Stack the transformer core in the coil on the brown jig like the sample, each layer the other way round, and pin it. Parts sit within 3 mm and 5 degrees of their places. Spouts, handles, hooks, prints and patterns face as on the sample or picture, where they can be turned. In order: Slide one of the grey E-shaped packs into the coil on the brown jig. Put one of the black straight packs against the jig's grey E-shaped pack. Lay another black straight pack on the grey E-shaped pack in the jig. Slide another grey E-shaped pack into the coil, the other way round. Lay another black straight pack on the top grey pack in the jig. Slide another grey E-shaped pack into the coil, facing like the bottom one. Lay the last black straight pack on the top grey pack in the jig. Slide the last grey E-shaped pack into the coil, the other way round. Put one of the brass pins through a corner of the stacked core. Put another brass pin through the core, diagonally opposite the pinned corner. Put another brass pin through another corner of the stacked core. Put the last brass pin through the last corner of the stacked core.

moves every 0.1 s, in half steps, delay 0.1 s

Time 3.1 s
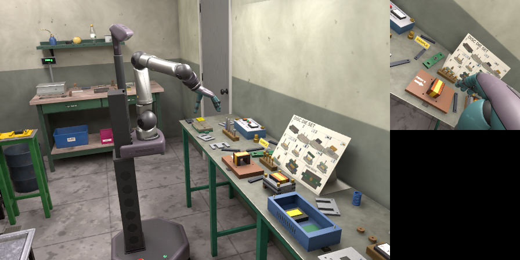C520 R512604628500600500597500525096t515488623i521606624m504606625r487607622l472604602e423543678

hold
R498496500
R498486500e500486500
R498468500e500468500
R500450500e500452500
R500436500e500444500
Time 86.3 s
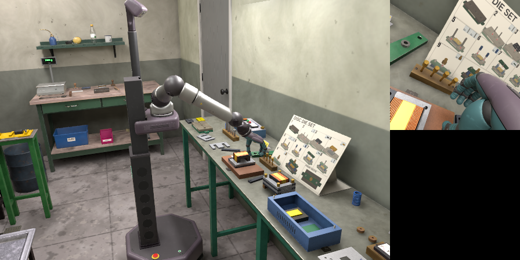C520 R575665622501600503599499511038t515521624i521574626m504573626r488574622l473575609e474566611

R494496460500552500500t500504499i500496499m500497499
R494496458500552500500t500502500i500499500m500499500
R494496458500552500500
R494494456500552500500
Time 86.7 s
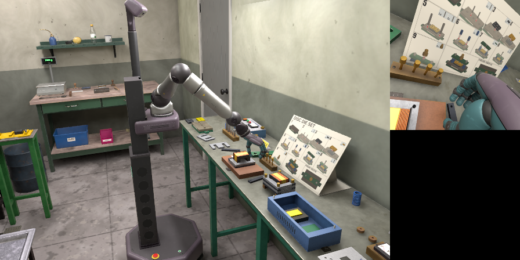C520 R575665616501600503599500483031t515524624i521570625m504570625r488571622l472573609e483553622

R496494456500552500500
R496494456500552500500
R496494458500552500500
R494494458500552500500
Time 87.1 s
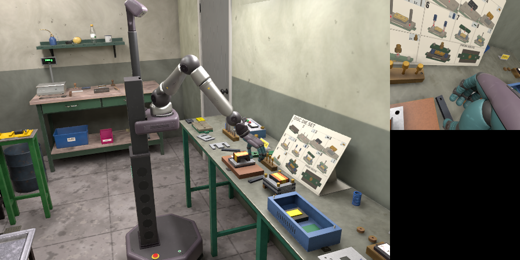C520 R574665609501600504590500457032t515523624i521570626m504570625r488571622l472573609e494546636

R494494458498552500500
R494494458498552500500
R496500460498550500500
R496526464500544500500
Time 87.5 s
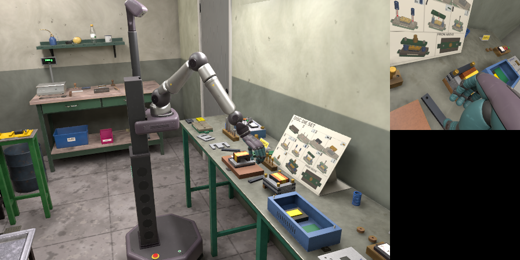C520 R573665603502600504575501434032t515523624i521570626m504570625r488571622l472573609e504545649

R494556470500536500500
R495580480500524500500
R497588490
R498578496498506500500
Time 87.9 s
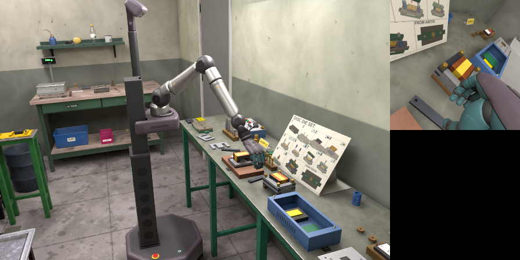C520 R573671597503600504559501419032t515523624i521570626m504570625r488571622l472573609e514551656

R496560500
R498536502
hold
hold
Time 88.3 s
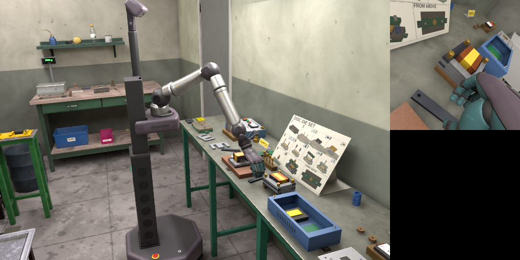C520 R573682597503600503557501418032t515523624i521570626m504570625r488571622l472573609e520560658

R496502502
hold
hold
R498498500
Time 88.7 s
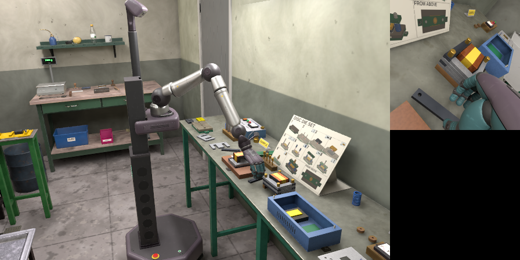C520 R573683597503600503557501418032t515523624i521570626m504570625r488571622l472573609e520561658

hold
R498506500
R498520502
R498532502
R498536502
R498528500
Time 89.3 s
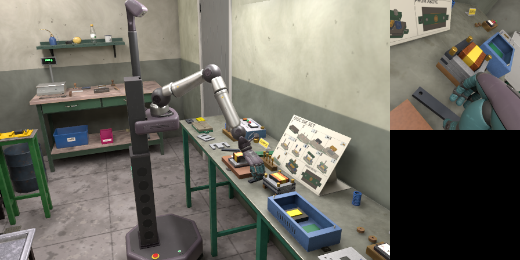C520 R573686597503600503557501418032t515523624i521570626m504570625r488571622l472573609e521563658

R498516500
hold
hold
hold
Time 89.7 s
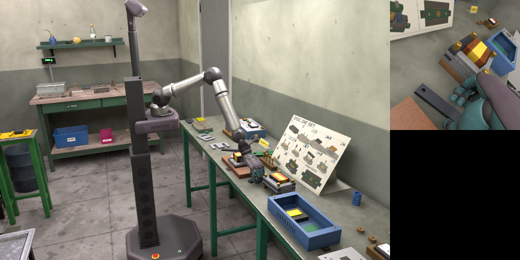C520 R573689597503600503557500418031t515523624i521570626m504570625r488571622l472573609e523566658

Rt500505500i500494500m500495500r500494500l500495500
hold
Rt500505500i500493500m500495500r500494500l500495500
Rt500499500i500493500m500495500r500494500l500495500
Ri500493500m500495500r500494500l500495500
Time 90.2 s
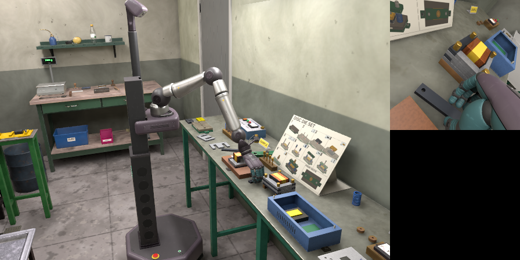C520 R573689597503600502557500418022t515528625i521564626m504565625r488565622l472568609e523566659

Ri500492499m500495500r500494500l500495500
R496502502i500498499m500495500r500494500l500495500
Rm500495500r500494500l500495500
Rt500501500m500495500r500494499l500495500
